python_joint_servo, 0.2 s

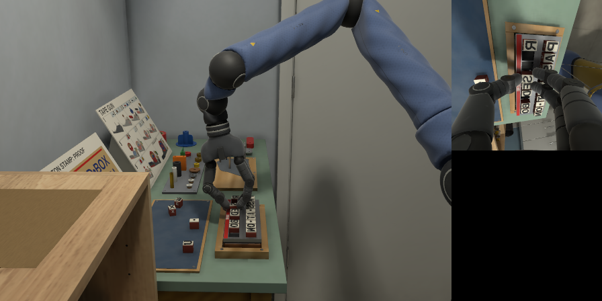R joints -4 132 -5 115 -64 46 -36, 515 -580 72, -14 16 -98, -91 38 19, 17, tips 0 -20 176, 15 20 178, -15 19 178. Torso joints 383. Base. Camera 875 383 523, -32 -90 -29, -94 34 -1
arm.servo_j([-0.064, 2.311, -0.089, 1.999, -1.113, 0.798, -0.622])
arm.gripper.move(0.017)
arm.move_thumb(0.000, -0.020, 0.176)
arm.move_index(0.015, 0.020, 0.178)
arm.move_middle(-0.015, 0.019, 0.178)
torso.move(0.383)
base.move(0.000, 0.000, 0.000)

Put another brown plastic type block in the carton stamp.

arm.servo_j([-0.065, 2.310, -0.092, 1.995, -1.112, 0.796, -0.626])
arm.gripper.move(0.002)
arm.move_thumb(0.000, -0.014, 0.174)
arm.move_index(0.015, 0.014, 0.176)
arm.move_middle(-0.015, 0.013, 0.176)
